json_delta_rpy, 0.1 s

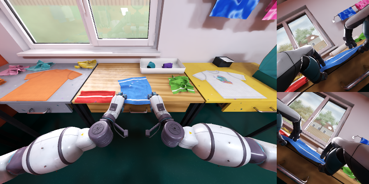R 676 -81 769, 75 13 -64, 64 11 76, 20, tips 22 37 154, 30 79 154, 6 75 154. L 676 97 769, 75 -11 -65, -64 12 -76, 20, tips 22 -37 153, 30 -79 155, 6 -75 155. Base. Head 0 42. Camera 265 0 1221, 74 0 -67, 0 -100 0

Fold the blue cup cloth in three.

{"right": {"position": {"x": -0.7, "y": -1.1, "z": 0.7}, "grip": 0.10, "thumb": {"thumb_x": 0.0, "thumb_y": 1.5, "thumb_z": 0.0}, "index": {"index_x": 0.0, "index_y": -1.2, "index_z": 0.0}, "middle": {"middle_x": 0.0, "middle_y": -1.6, "middle_z": 0.0}}, "left": {"position": {"x": -0.9, "y": 0.7, "z": 0.8}, "grip": 0.09, "thumb": {"thumb_x": 0.0, "thumb_y": -1.6, "thumb_z": 0.0}, "index": {"index_x": 0.0, "index_y": 3.3, "index_z": 0.6}, "middle": {"middle_x": 0.0, "middle_y": 1.6, "middle_z": 0.0}}}
